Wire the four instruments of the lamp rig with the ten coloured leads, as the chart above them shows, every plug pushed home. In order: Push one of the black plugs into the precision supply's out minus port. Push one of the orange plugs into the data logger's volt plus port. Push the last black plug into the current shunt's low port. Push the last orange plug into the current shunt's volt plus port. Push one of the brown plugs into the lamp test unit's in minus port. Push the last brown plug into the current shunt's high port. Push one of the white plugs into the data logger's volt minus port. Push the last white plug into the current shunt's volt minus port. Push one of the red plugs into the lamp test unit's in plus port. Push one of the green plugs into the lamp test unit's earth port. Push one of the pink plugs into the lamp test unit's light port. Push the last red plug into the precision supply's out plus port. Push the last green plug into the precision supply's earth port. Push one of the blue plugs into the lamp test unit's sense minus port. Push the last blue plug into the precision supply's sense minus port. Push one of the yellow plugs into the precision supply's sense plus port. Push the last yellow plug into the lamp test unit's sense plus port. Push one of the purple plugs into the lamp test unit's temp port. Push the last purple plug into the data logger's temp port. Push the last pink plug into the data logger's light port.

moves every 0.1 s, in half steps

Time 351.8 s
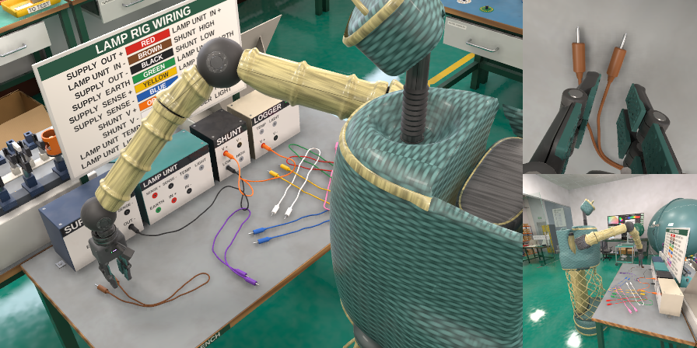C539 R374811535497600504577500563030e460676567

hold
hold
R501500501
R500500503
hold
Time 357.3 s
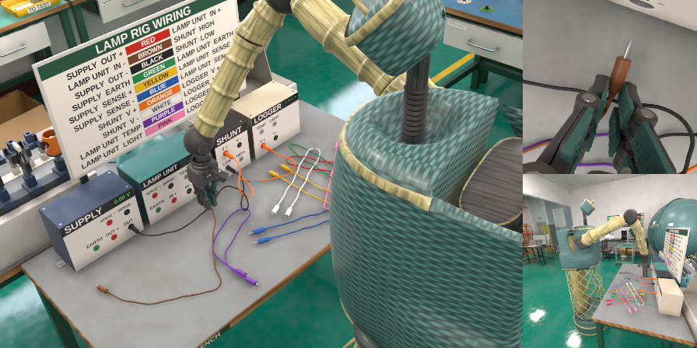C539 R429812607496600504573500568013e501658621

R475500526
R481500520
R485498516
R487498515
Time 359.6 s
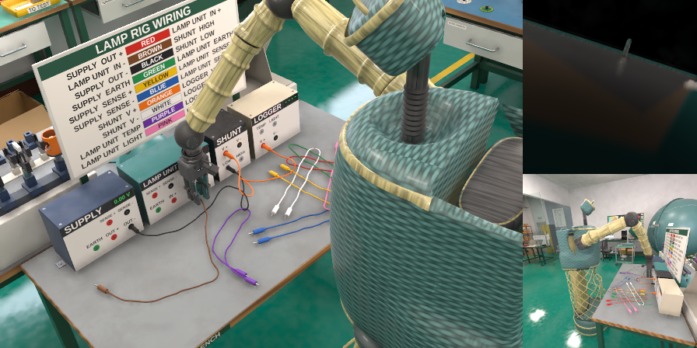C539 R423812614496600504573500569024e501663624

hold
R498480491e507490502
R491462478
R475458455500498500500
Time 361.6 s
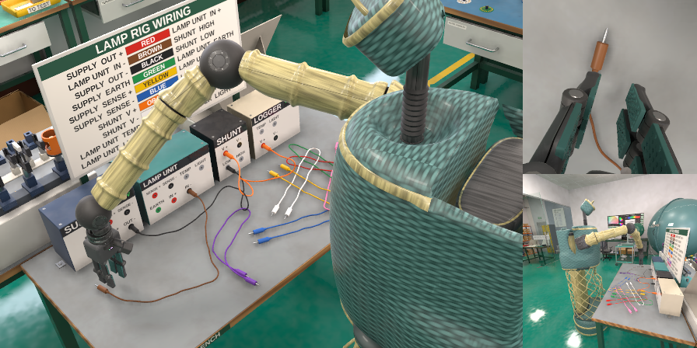C539 R370809532496600503558500582030e460681571

R487518480e489522483
R495510494e496508493
Re499502499
hold
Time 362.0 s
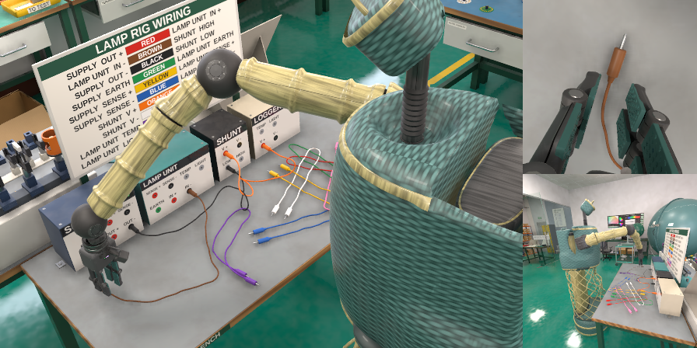C539 R368812529496600503558500582030e459684569

hold
R497518500
R493532501499500499500
R494536500
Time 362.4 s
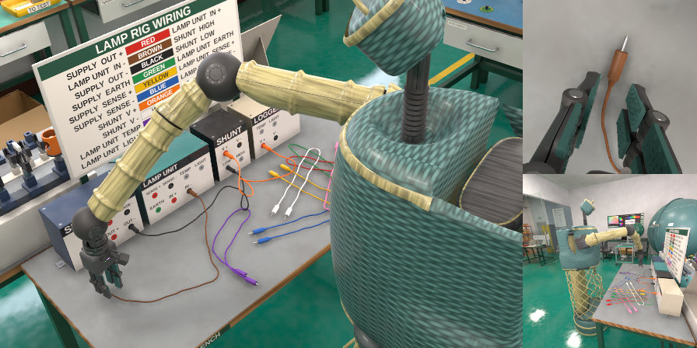C539 R368815529496600503558500582030e458688568

R496530501
R501522499
R500512500
hold
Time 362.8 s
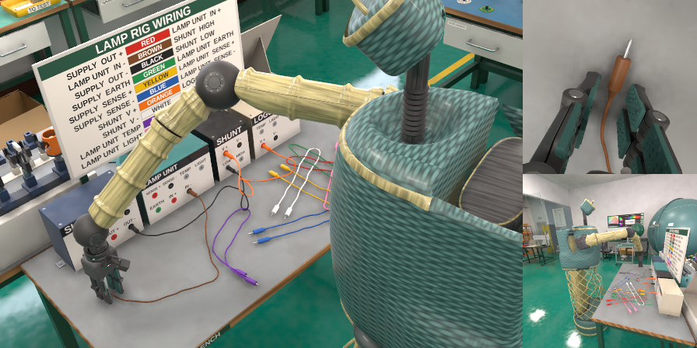C539 R367820529496600503558500582030e457691567

R500502500
R500500500500502500470
hold
hold
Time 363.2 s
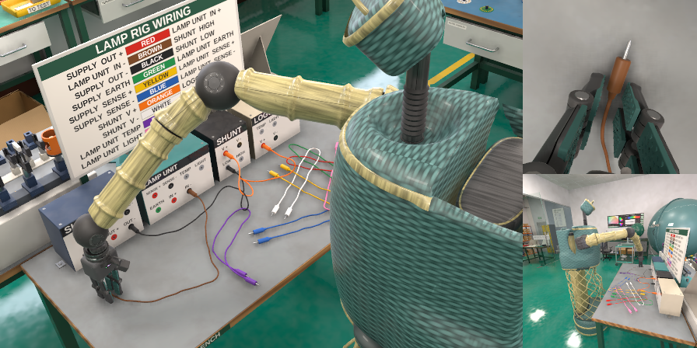C539 R367820529496600502559500581013e457691567

hold
hold
hold
R506480503
R512458510
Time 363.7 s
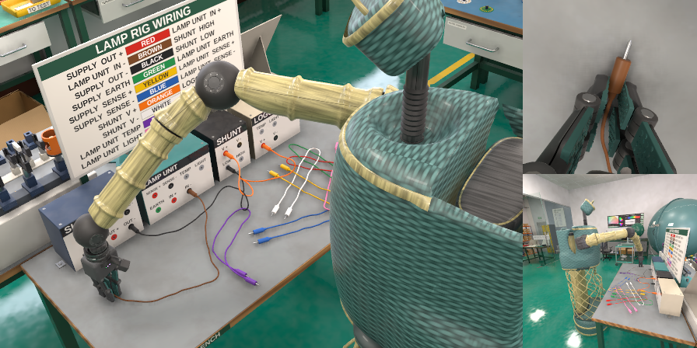C539 R368819529496600503559500581013e457690568

R530442530e523440536
R552444545500502500500e532432552
R571450562500504500500e543424564
R585460574499504499500
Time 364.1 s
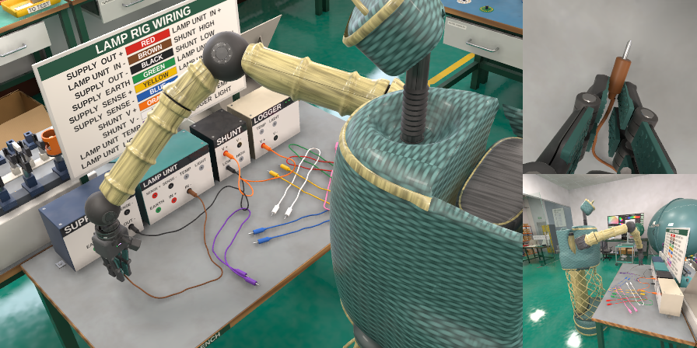C539 R378808538495600503560500580013e464675577

R593470580499504499500
R594478582500504497500e555438566
R594480582500504497500e558446566
R593482583500506497500e560450562
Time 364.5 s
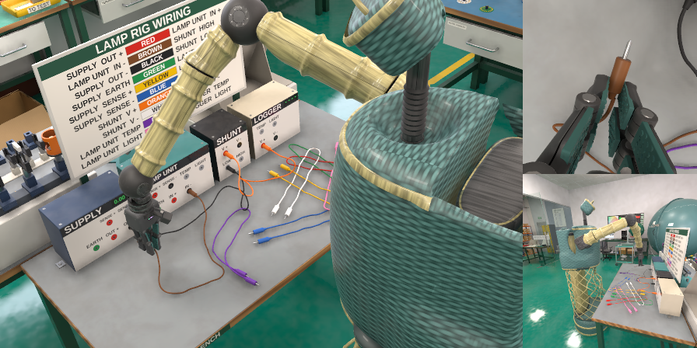C539 R397802555495600503562501579013e476660591

R594482585500506497500e563450559
R594482582500504497500e566452557
R594480582500504497500e569456554
R594482582500506497500e570458552
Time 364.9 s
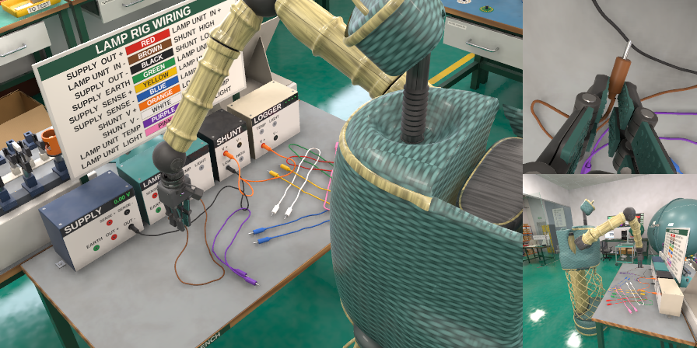C539 R417798573496600503565501576013e490649603

R593482583500506497500e573462553
R591484582501506499500e574466551
R593488583500506500500
R593490583
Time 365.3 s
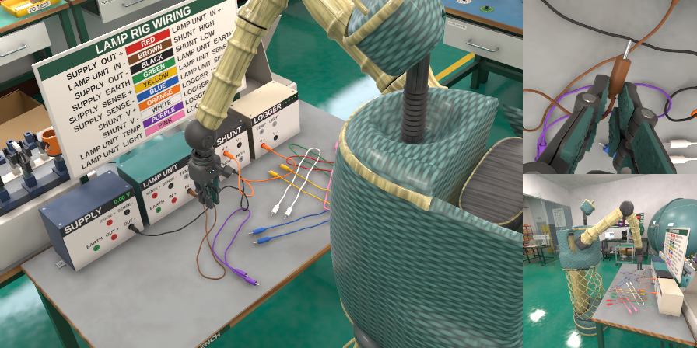C539 R437795591495600503568501573013e507641614

R593496583500504497500e576482547
R593504583500506497500e576490547
R591510584501506499500e575494546
R588516584501504499500e570500544
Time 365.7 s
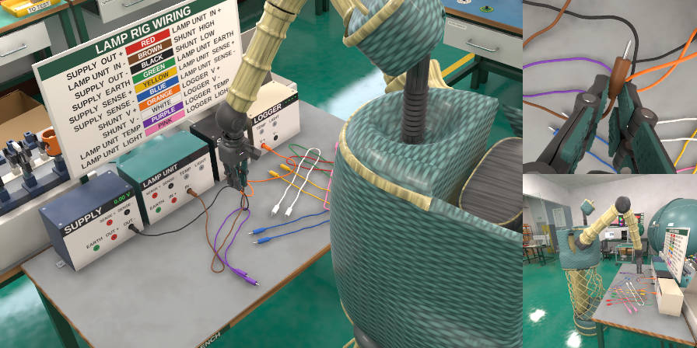C539 R457796609496600503570501571013e524638625

R584522586501504499500e566508542
R576532588501506499500e558520542
R556542593e548534546
R533550592501502499500e535548547
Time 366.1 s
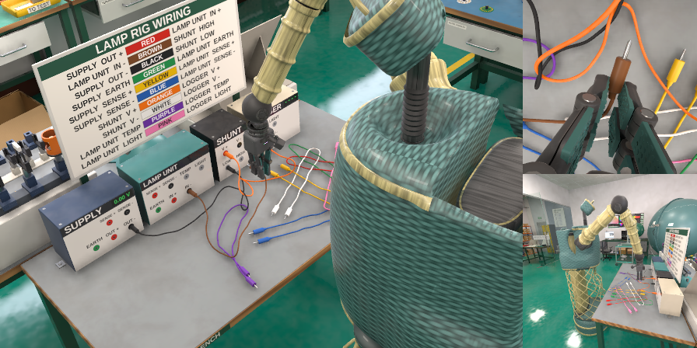C539 R473802628496600503573500569013e537643635

R507548578
R488542560
R480528537
R482518519
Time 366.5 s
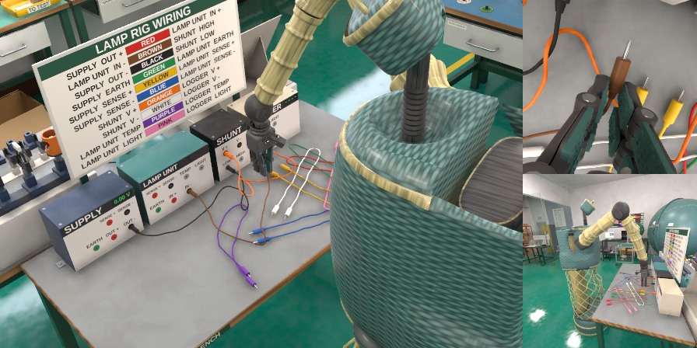C539 R472812642497600503573500568013e539653642

R488506508
hold
hold
hold
hold
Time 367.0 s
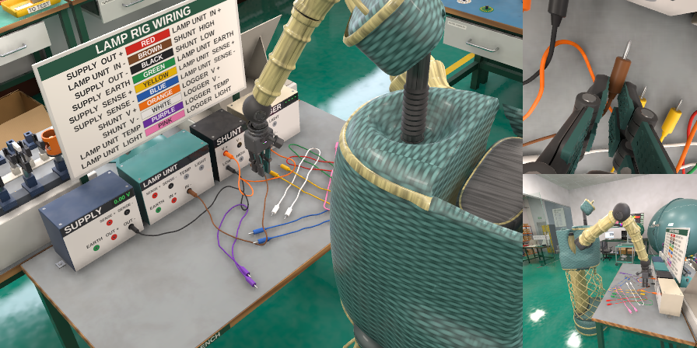C539 R471812643497600504573500568013e538654642

hold
hold
hold
R499498499
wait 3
R487500512
R475502523
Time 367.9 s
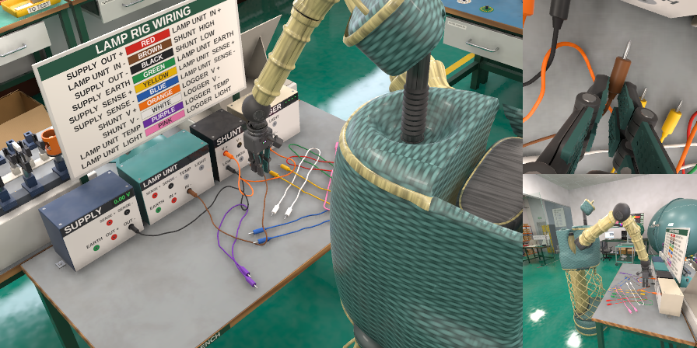C539 R470812644497600504573500568013e538655642

R475502523e504520510
R481502520
R485498516501500501500
R487498515
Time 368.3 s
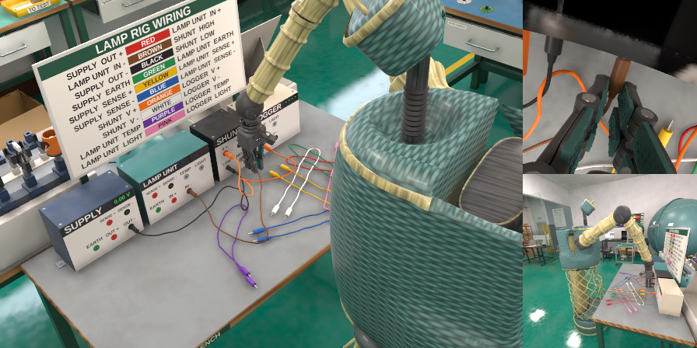C539 R465813649497600504573500568013e538658644

R485498514
R482498516
R481500518
R485500514
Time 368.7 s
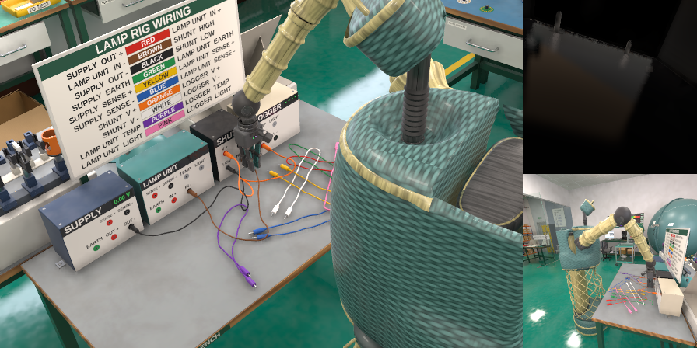C539 R463813651497600503573500568013e538660644

R488498511
hold
R494498505
R496498504
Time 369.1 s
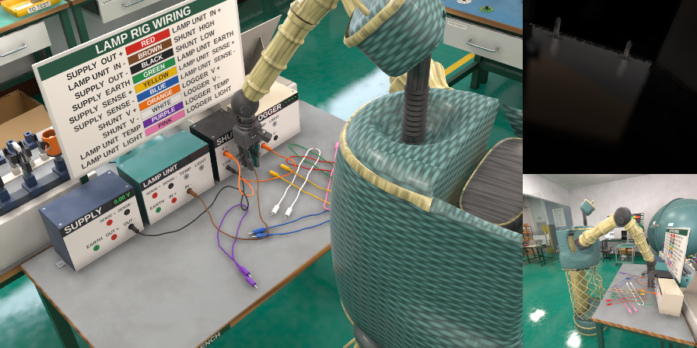C539 R463813652497600503573500568013e538661644

hold
hold
R497498500
R500498497
hold
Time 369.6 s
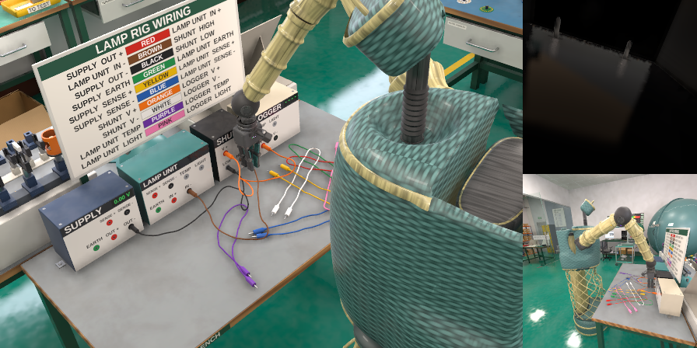C539 R463813652497600504573500568013e537660644

R500498497501500501500
hold
hold
R500498497500500500511
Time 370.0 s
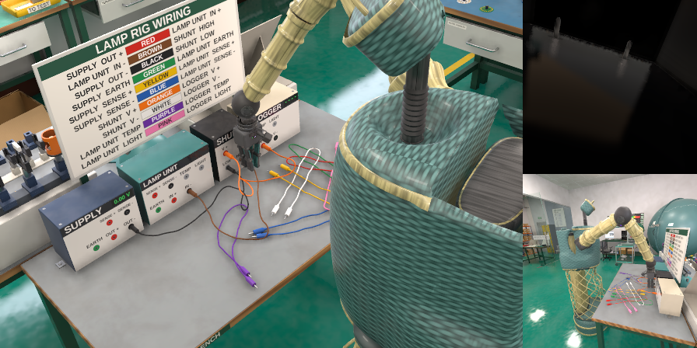C539 R463813652496600504573500568013e537660644

hold
hold
hold
R500500500
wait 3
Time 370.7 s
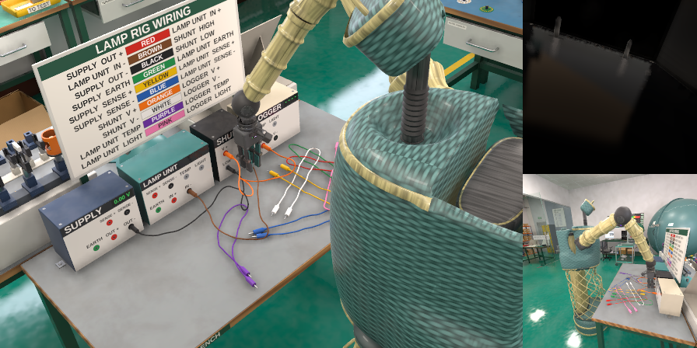C539 R463813652496600504573500568024e537659644

R502476496e518488502
R506452492500496500500
R513434482500478500500
R520432471500458500506
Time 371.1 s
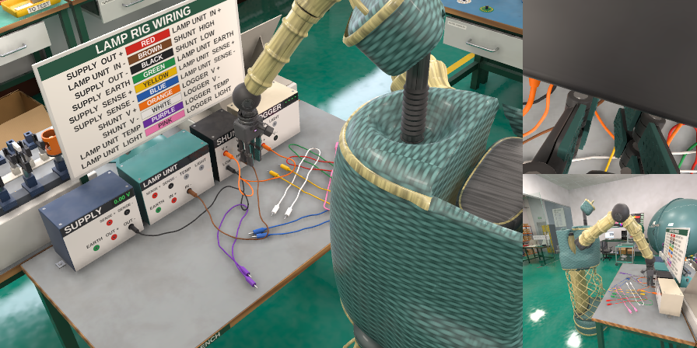C539 R464804650496600504569500573024e543654644

R526442460500440500500e568476508
R530456453499428499500e570490514
R536472451499422499500e562498514
R536486448499422499500e550504513
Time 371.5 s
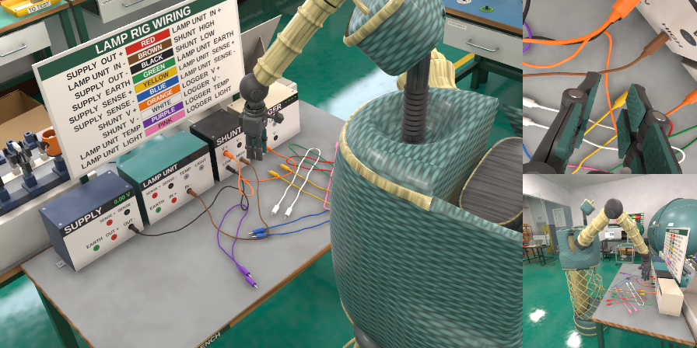C539 R471794640494600502525500597030e557650646

R535498446499422499500e542512513
R536508445499422499500e533516513
R539514445499422499500e528516512
R541518444500422500500e521516511
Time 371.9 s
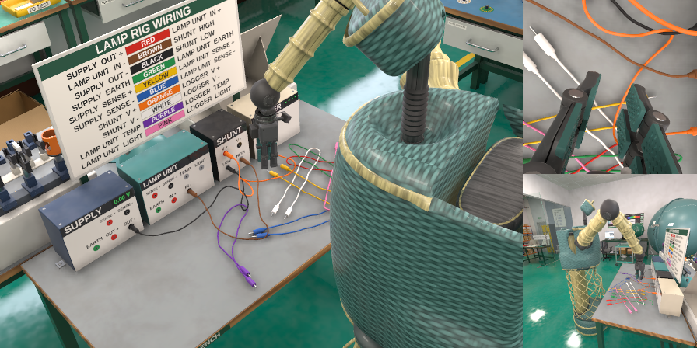C539 R479795629495600498467500594030e565653648

R541522441500424500500e514516509
R542524437499426499500e507516507
R542528437499428499500e494516505
R541534438500432500500e486516505
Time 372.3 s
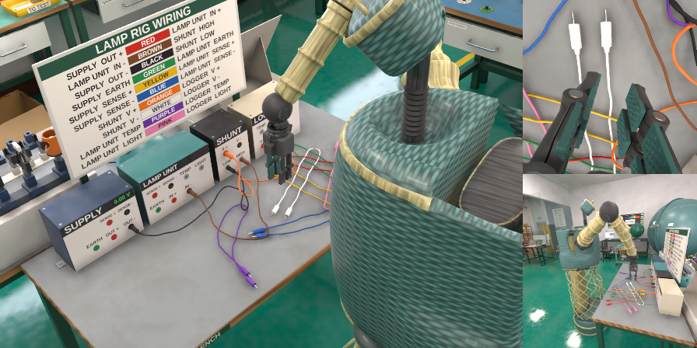C539 R488801616497600496421500562030e566656650

R532542449500448500500e476520506
R521548464499466499500
R512542481499484499500
R506532492
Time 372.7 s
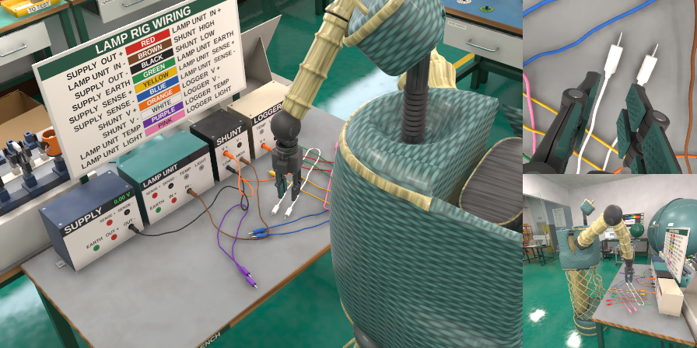C539 R493810608498600495407500537030e560660651

hold
R500504500
hold
hold
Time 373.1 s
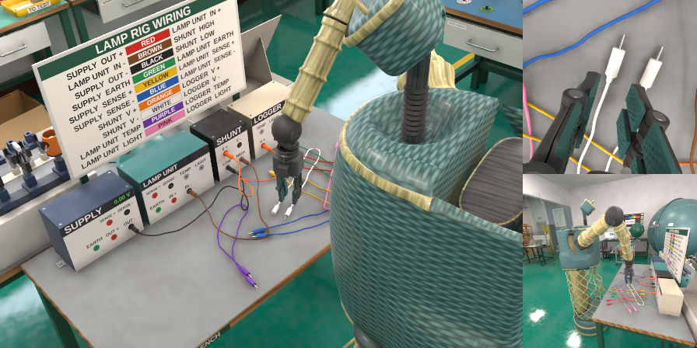C539 R493812608498600495407500538030e558662651

R502514496
R505528493501502501500
R505534493e486528508
R502530496500502500500e487528507
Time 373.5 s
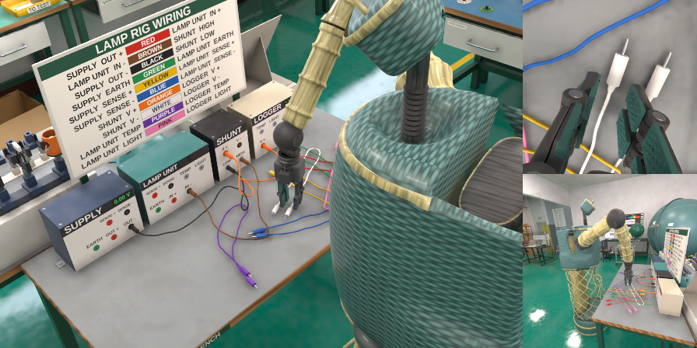C539 R494818607498600496408500539030e556665652

R500522497
R499512499
R499504499
hold
hold
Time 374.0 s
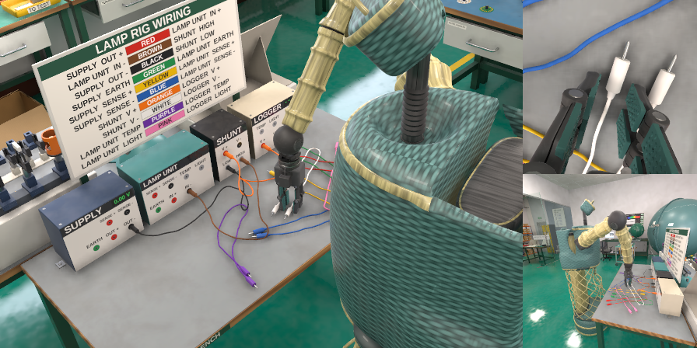C539 R494820606498600495408500539030e554668652

R500500500500500500470
hold
hold
hold
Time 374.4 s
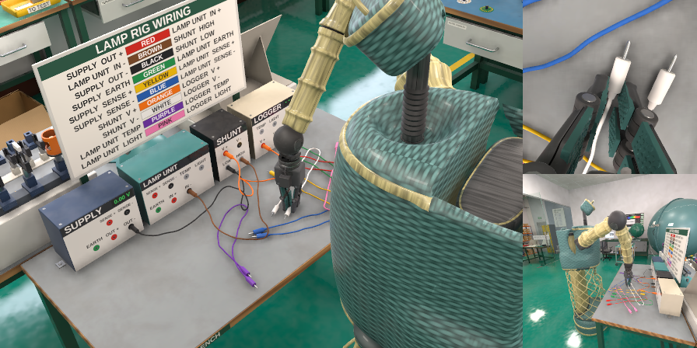C539 R494820607498600495408500539013e554668652

hold
hold
hold
hold
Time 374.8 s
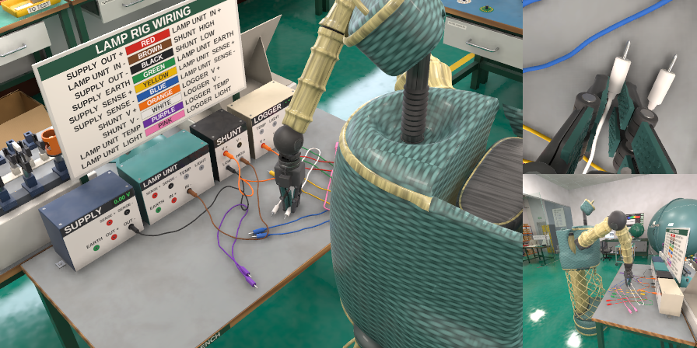C539 R494820607498600495408500539013e554668652

R500496500
R501478501
R501458507500502500500
R503440521500516500500e554464497
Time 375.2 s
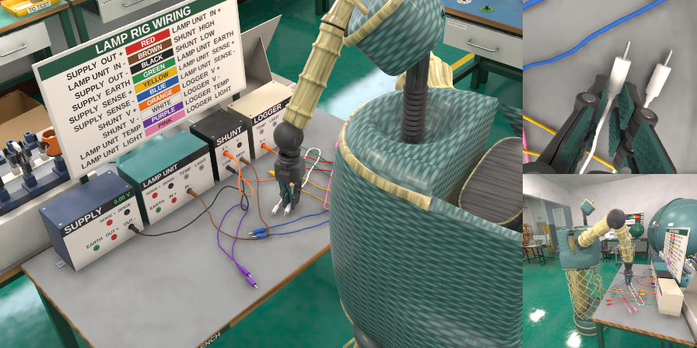C539 R494816607498600495408500540013e557664652

R510434537500534500500e578466499
R516442559500550500500e589472499
R518452573500560500500e588482498
R518460579501566499500e581488499
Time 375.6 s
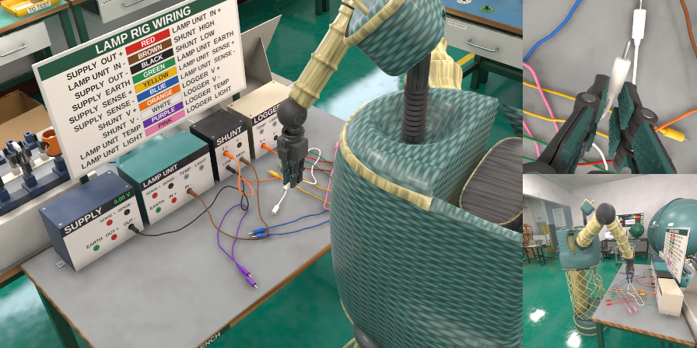C539 R497803619495600496427499568013e576658652

R517466577501568499500e571490497
R515470576501568499500e558492495
R517472574500570500500e550492492
R514472574500570500500e544490492
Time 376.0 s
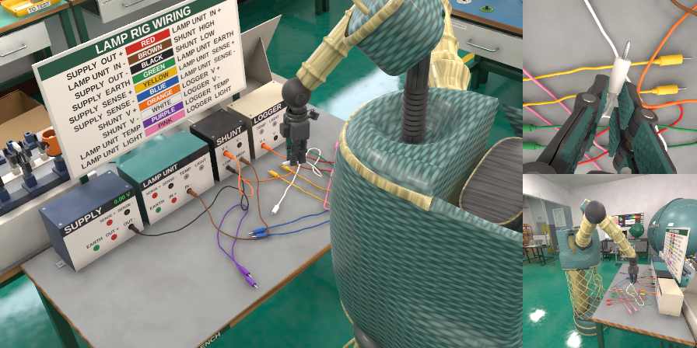C539 R501797635494600498470500595013e590657651

R514476571501570499500e534492493
R514488569501570499500e520494495
R510500564501570499500e507496499
R509518560501570499500e491502502
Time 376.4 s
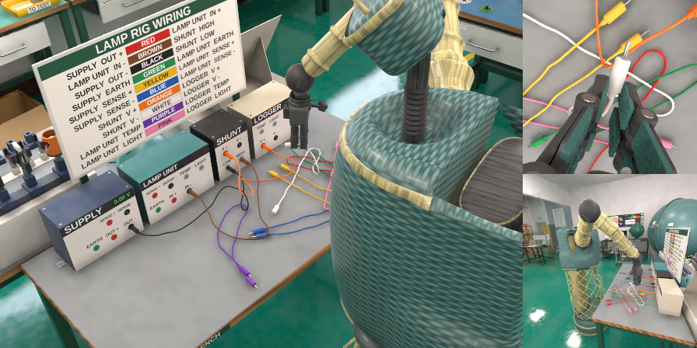C539 R503794650494600501522501597013e596656650

R507536558501568499500e479508506
R502552555501566501500e463516510
R496560552501560501500e453522514
R490558548501542501500e453528514
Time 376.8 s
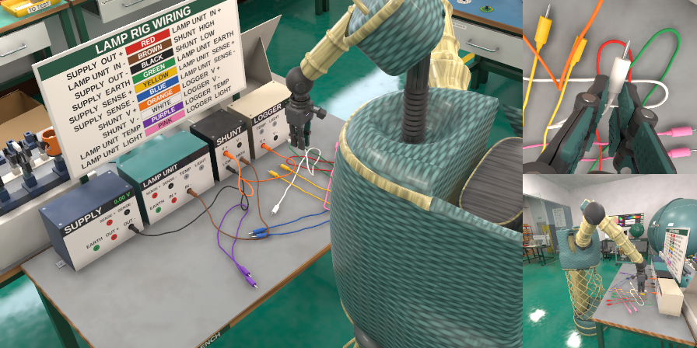C539 R504804663496600503566501575013e589660652

R483548540503522500500e458530514
R480532529503508500500e468524510
R484518518501502501500e479514506
R493506507
